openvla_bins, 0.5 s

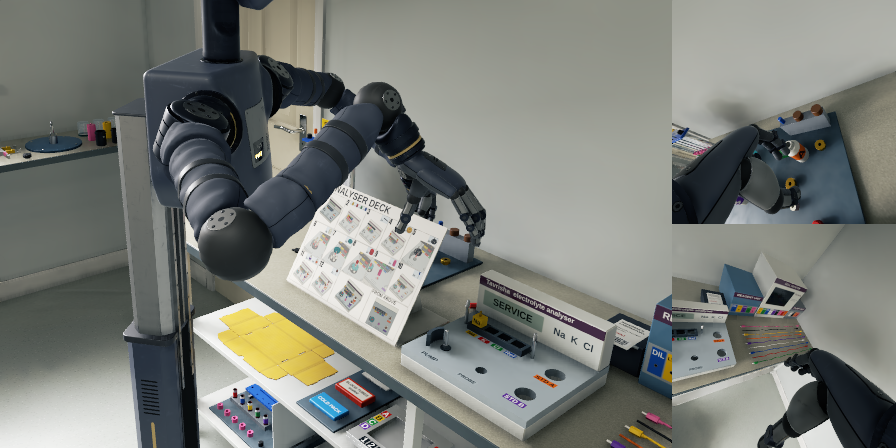R 161 10 1115, -3 92 39, 98 10 -15, 96, tips 15 -12 123, 21 106 124, 4 106 125, -13 107 122, -28 104 102. L 245 -2 1943, -2 92 39, -41 35 -84, 46, tips 15 -16 125, 23 -77 125, 6 -77 126, -10 -40 66, -22 -39 60. Base. Camera 894, 3 -92 -39

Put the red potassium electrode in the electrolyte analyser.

128 128 128 128 128 128 255 128 128 128 128 128 128 128 128 128 128 128 128 128 128 128 75 105 225 127 97 116 122 128 128 128 128 128 128 128 128 128 128 128 128 128 128 128 128 128 128
